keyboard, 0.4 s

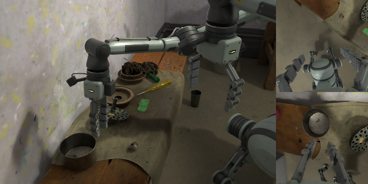R -128 502 603, -5 99 -15, 33 16 93, 42. L 172 346 522, 0 100 0, -48 0 88, 116. Camera 614, -1 53 85, 100 2 0

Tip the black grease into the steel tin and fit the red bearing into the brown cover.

R> d51 f19 w18 k1 e5 l16
